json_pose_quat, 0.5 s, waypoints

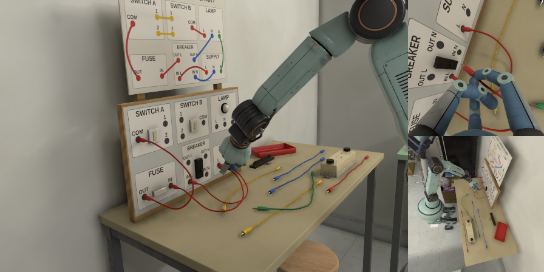R 512 41 105, 60 -34 -73, -73 14 -67, 11, tips 0 26 100, 8 0 142, -7 0 142. Base. Camera -84 804 425, 65 -73 -21, -75 -66 -6
{"arm": {"position": [0.512, 0.041, 0.105], "rotation": [0.147, -0.561, 0.740, -0.340], "gripper": 0.011, "thumb": [0.000, 0.026, 0.100], "index": [0.008, 0.000, 0.142], "middle": [-0.007, 0.000, 0.142]}, "base": [0.000, 0.000, 0.000]}

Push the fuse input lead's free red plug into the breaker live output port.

{"arm": {"position": [0.558, 0.093, 0.123], "rotation": [0.182, -0.682, 0.615, -0.353], "gripper": 0.009, "index": [-0.005, -0.001, 0.135], "middle": [0.006, -0.001, 0.134]}}
